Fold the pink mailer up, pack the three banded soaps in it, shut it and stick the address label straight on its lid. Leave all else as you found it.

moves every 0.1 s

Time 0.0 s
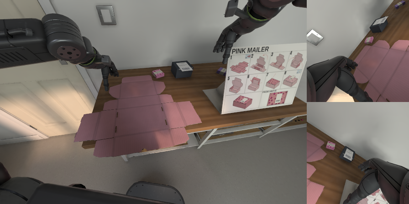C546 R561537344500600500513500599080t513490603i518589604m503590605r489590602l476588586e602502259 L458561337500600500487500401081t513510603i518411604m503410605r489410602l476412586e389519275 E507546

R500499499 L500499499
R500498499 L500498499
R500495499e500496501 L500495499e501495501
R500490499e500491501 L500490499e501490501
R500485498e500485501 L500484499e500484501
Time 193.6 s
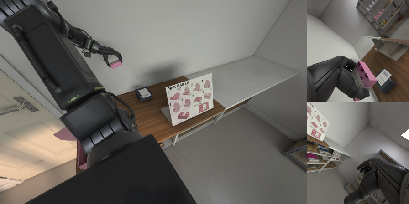C546 R606631202540582541557443559073t513496605i518582605m503582605r490583602l477580590e510609139 L442571402516597520411523460060t513494605i517422606m503422605r490422602l477426592e435507321 E559546

hold
hold
hold
Lt499477497i500513500 B501498503
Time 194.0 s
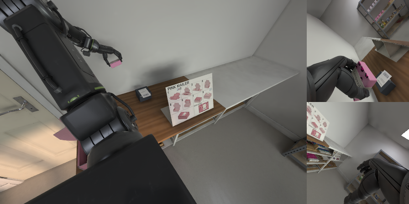C546 R606631202540582541557443559073t513496605i518582605m503582605r490583602l477580590e510609139 L442570402517597520411524461060t513494605i517422606m503422605r490422602l477426592e435507321 E559546

B503493512
B506485525
B509477538
B512470550
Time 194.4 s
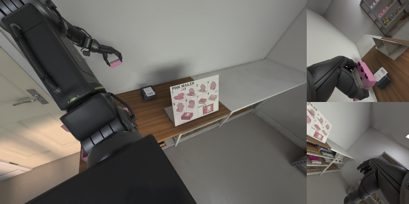C546 R607631201540582541557443559073t513496605i518582605m503582605r490583602l477580590e508609139 L442570401517597519411524461060t512495605i518422605m503422605r490422602l477426592e436507322 E559546

B514465559
B517461567
B518458572
B519456574
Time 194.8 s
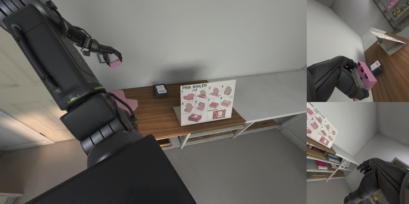C546 R606631202540582541557443559073t513496605i518582605m503582605r490583602l477580590e506609140 L442570401517597520411524461060t512495605i518423605m503422605r490422602l477426592e436507324 E559546

B519457573
B518459570
B516462565
Lt501476497 B514466558
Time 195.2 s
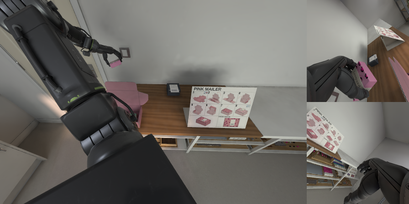C546 R606632202540582541557443559073t513496605i518582605m503582605r490583602l477580590e509609140 L442570402517597520411524461060t512495605i518423605m503422605r490422602l477426592e434507322 E559546

B512472548
B509478536
B505486523
B502494510
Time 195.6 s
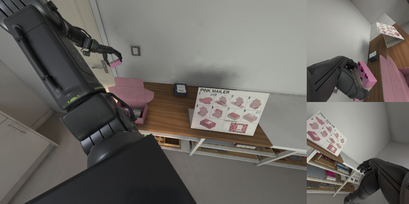C546 R606632202539582541557443559073t513496605i518582605m503582605r490583602l477580590e508609140 L441569402517597520411524461060t512495605i518422605m503422605r490422602l477426592e434507322 E559546

hold
hold
hold
hold
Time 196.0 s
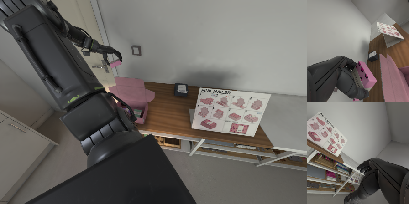C546 R606631202540582541557443559073t513496605i518582605m503582605r490583602l477580590e510609139 L442570401517597519411524461060t512495605i518422605m503422605r490422602l477426592e435507321 E559546

Lt502476497
hold
hold
hold
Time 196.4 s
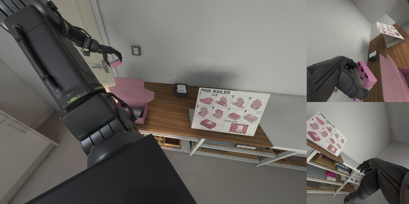C546 R606631202540582541557443559073t513496605i518582605m503582605r490583602l477580590e510609139 L442570402517597520411524461060t513495605i518422605m503422605r490422602l477426592e435507321 E559546

L497517486501503502500
L494535471502506503500
L493548461503508504500
L493552460504509504500
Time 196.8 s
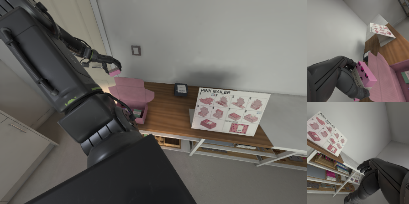C546 R606631202540582541557443559073t513496605i518582605m503582605r490583602l477580590e510609139 L440582392515597521408522468060t513495605i518422605m503422605r490422602l477426592e431508318 E559546

L499555464504511506500
L506557469505513507500
L516558476505516508500
L523558482506517509500
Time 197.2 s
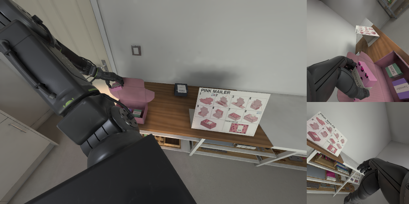C546 R606631202540582541557443559073t513496605i518582605m503582605r490583602l477580590e510609139 L441601383512596525403516482060t513494605i518422605m503422605r490422602l477426592e425514317 E559546

L528558487506518509500
L530557489507518509500
L532557490507518509500
L531553490506517509500
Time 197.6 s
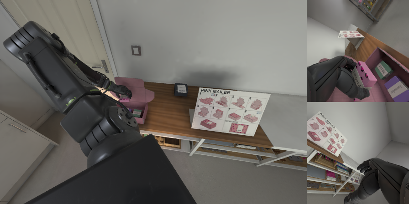C546 R606631202540582541557443559073t513496605i518582605m503582605r490583602l477580590e510609139 L452625379507595531400505508060t513494605i518422605m503422605r490422602l477426592e424524324 E559546

L521536493504512507500
L511517496
L504503498501502501500
hold
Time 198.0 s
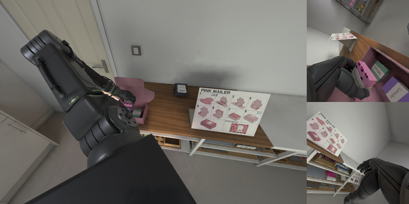C546 R606631202540582541557443559073t513496605i518582605m503582605r490583602l477580590e510609139 L456632378505594533401500516060t513494605i518422605m503422605r490422602l477426592e425529328 E559546

hold
L500499499
Lt499477497
L500509499
L500526498
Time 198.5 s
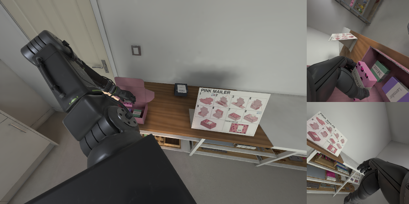C546 R606631202540582541557443559073t513496605i518582605m503582605r490583602l477580590e510609139 L456632378506594534401500516060t513494605i518422605m503422605r490422602l477426592e425530328 E559546

L500542498
L500549499
L501546500
L501538499
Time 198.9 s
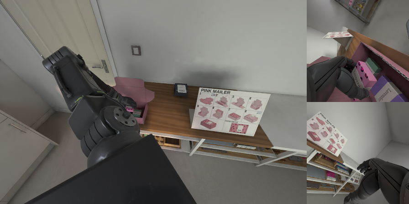C546 R606631202540582541557443559073t513496605i518582605m503582605r490583602l477580590e510609139 L456648378506594533401501516060t513495605i518422605m503422605r490422602l477426592e428542334 E559546

L501528498
L501520498
L500512499
hold
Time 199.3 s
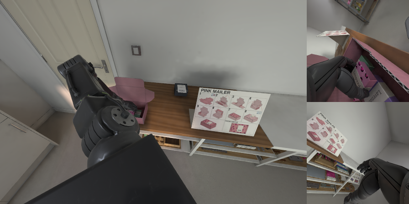C546 R606631202540582541557443559073t513496605i518582605m503582605r490583602l477580590e510609139 L456657378506594533401500516060t513495605i518422605m503422605r490422602l477426592e431549337 E559546

L500501499
hold
hold
hold
Lt500488500i500506501m500503500r500502500
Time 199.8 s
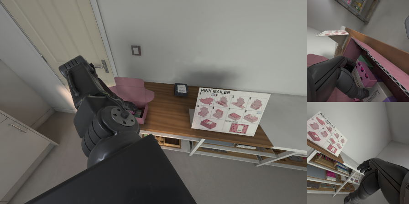C546 R606631202540582541557443559073t513496605i518582605m503582605r490583602l477580590e510609139 L456658378506594534401500516060t513495605i518422605m503422605r490422602l477426592e431549337 E559546

Lt501500500i500501500m500501500r500500501
Lt500501500i500499500m500499500r500499500l500499500
Lt500501500i500498500m500498500r500498500l500498499
Lt499501500i500498500m500497500r500497500l500497499
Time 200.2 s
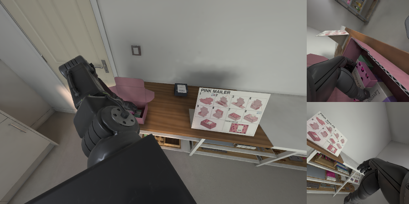C546 R606631202540582541557443559073t513496605i518582605m503582605r490583602l477580590e510609139 L456658378506594534401500516065t513497605i518420605m503420605r490420602l477425592e431549337 E559546

Lt499502500i500497500m500497500r500497500l500496499
Lt500507500i500495500m500495500r500496500l499493497
Li500498500m500498500r500498500l499494497
Li500501500
Lt500501500m500501500
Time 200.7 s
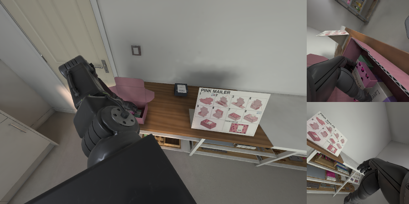C546 R606631202540582541557443559073t513496605i518582605m503582605r490583602l477580590e510609139 L456658378506594534401500516075t513504605i518416606m503416605r490417602l477421590e431549337 E559546

hold
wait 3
L501492499
L501479499
L500463499
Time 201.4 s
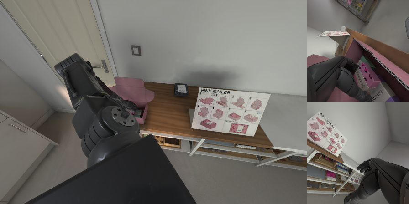C546 R606631202540582541557443559073t513496605i518582605m503582605r490583602l477580590e510609139 L456653377505594534401500516074t513504605i518418606m503417605r490417602l477420590e430547336 E559546

L500450499
L503442497
L509441494499500499500
L522450488497499498500
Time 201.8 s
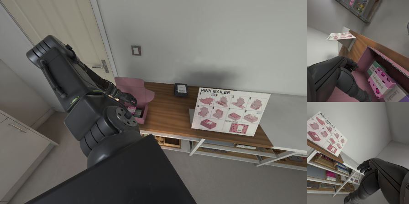C546 R606631202540582541557443559073t513496605i518582605m503582605r490583602l477580590e510609139 L458634376505594533401500516074t513504605i518418605m503417605r490417602l477420590e426532329 E559546

L536466480494498497500
L547483473493497497500
L553494469492497497500
L555501467492497496500
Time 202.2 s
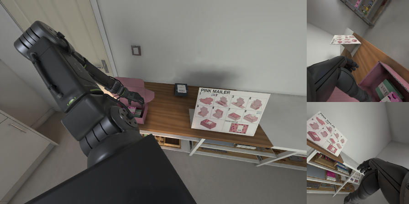C546 R606631202540582541557443559073t513496605i518582605m503582605r490583602l477580590e509609139 L474628367507596526401504512074t513504605i518418605m503417605r490417602l477420590e427524327 E559546

L555503467492497496500
L555503467492497496500
L554503467492497496500
L554503467492497496500
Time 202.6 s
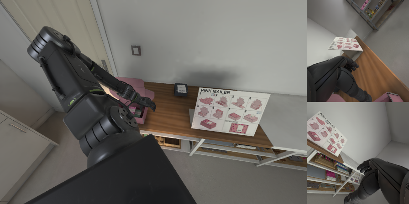C546 R606631202540582541557443559073t513496605i518582605m503582605r490583602l477580590e510609139 L491629357510598518401509508074t513504605i518418605m503417605r490417602l477420590e428528330 E559546

L554503467492497496500
L554503467492497496500
L555503467492497496500
L554503467492497496500
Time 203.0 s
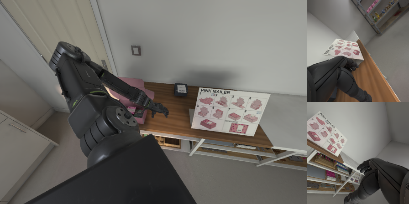C546 R606631202540582541557443559073t513496605i518582605m503582605r490583602l477580590e509609139 L510631345514599508401514502074t513504605i518418605m503417605r490417602l477420590e430538335 E559546

L554503468492497496500
L544502474494498497500
L527500484496499498500
hold
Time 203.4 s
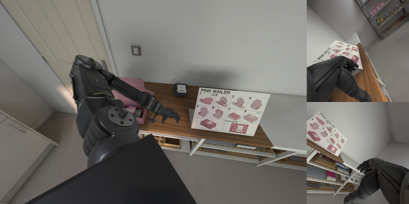C546 R606631202540582541557443559073t513496605i518582605m503582605r490583602l477580590e509609139 L527632335517599500401517498074t513504605i518418605m503417605r490417602l477420590e435550340 E559546

hold
hold
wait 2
L500500500
L499500500
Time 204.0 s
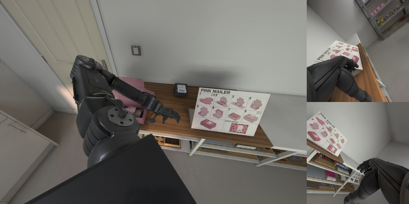C546 R606631202540582541557443559073t513496605i518582605m503582605r490583602l477580590e509609139 L527632335517598500402517498074t513504605i518418605m503417605r490417602l477420590e435551341 E559546

L499500500
hold
hold
R500499499
